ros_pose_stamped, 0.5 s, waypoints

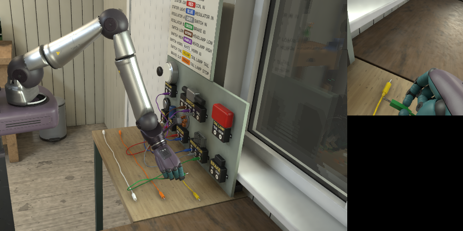R 494 -362 60, 37 -1 -93, -9 -100 -2, 0, tips 18 35 106, 19 55 108, 7 45 62, -10 43 56, -22 42 51. Base. Camera -85 -1220 742, 49 78 -39, 86 -50 7
pose: {position: {x: 0.4945, y: -0.3622, z: 0.0602}, orientation: {x: -0.981, y: 0.047, z: -0.190, w: 0.002}}
gripper: {position: 0.0000}
thumb: {thumb_x: 0.0183, thumb_y: 0.0350, thumb_z: 0.1061}
index: {index_x: 0.0186, index_y: 0.0548, index_z: 0.1083}
middle: {middle_x: 0.0066, middle_y: 0.0452, middle_z: 0.0624}
ring: {ring_x: -0.0102, ring_y: 0.0429, ring_z: 0.0564}
little: {little_x: -0.0223, little_y: 0.0420, little_z: 0.0514}
base: {forward: 0.0000, left: 0.0000, turn_left: 0.000}

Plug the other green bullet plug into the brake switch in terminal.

pose: {position: {x: 0.5749, y: -0.3660, z: 0.0434}, orientation: {x: -0.978, y: 0.087, z: -0.188, w: -0.004}}
thumb: {thumb_x: 0.0183, thumb_y: 0.0396, thumb_z: 0.1041}
index: {index_x: 0.0203, index_y: 0.0484, index_z: 0.1045}
middle: {middle_x: 0.0066, middle_y: 0.0452, middle_z: 0.0623}
ring: {ring_x: -0.0103, ring_y: 0.0435, ring_z: 0.0558}
little: {little_x: -0.0213, little_y: 0.0420, little_z: 0.0504}
base: {forward: 0.0001, left: 0.0000, turn_left: 0.001}
